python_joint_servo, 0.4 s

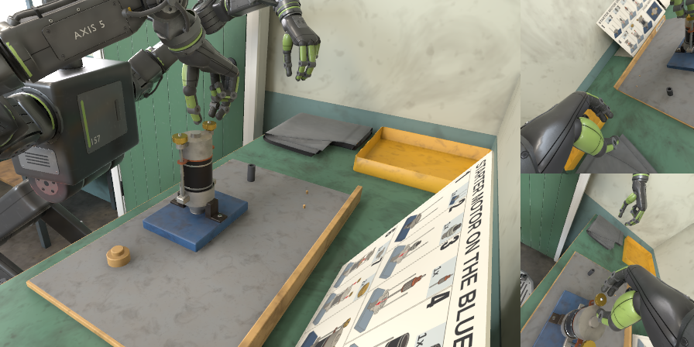R joints 128 48 -94 94 128 -76 -15, 431 -143 221, -1 -1 -100, 39 92 -1, 30, tips 14 24 124, 24 69 125, 6 70 125, -10 40 66, -22 39 59. L joints -41 138 62 77 129 -69 -10, 529 211 239, 0 0 -100, -76 65 0, 33, tips 15 -23 125, 24 -70 125, 6 -71 125, -10 -40 66, -22 -39 59. Torso joints 256. Base. Camera 678 -728 427, -21 87 -46, 96 26 5
right.servo_j([2.232, 0.837, -1.643, 1.645, 2.237, -1.332, -0.270])
right.gripper.move(0.030)
right.move_thumb(0.014, 0.024, 0.124)
right.move_index(0.024, 0.069, 0.125)
right.move_middle(0.006, 0.070, 0.125)
right.move_ring(-0.010, 0.040, 0.066)
right.move_little(-0.022, 0.039, 0.059)
left.servo_j([-0.711, 2.415, 1.088, 1.339, 2.247, -1.209, -0.179])
left.gripper.move(0.033)
left.move_thumb(0.015, -0.023, 0.125)
left.move_index(0.024, -0.070, 0.125)
left.move_middle(0.006, -0.071, 0.125)
left.move_ring(-0.010, -0.040, 0.066)
left.move_little(-0.022, -0.039, 0.059)
torso.move(0.256)
base.move(0.000, 0.000, 0.000)

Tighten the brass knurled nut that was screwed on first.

right.servo_j([2.111, 0.767, -1.584, 1.500, 2.383, -1.477, -0.704])
right.move_thumb(0.015, 0.025, 0.124)
right.move_index(0.024, 0.070, 0.125)
right.move_ring(-0.010, 0.041, 0.065)
left.servo_j([-0.712, 2.418, 1.089, 1.332, 2.249, -1.212, -0.182])
left.gripper.move(0.032)
left.move_middle(0.006, -0.071, 0.126)
left.move_ring(-0.010, -0.041, 0.065)
left.move_little(-0.021, -0.039, 0.059)
torso.move(0.255)
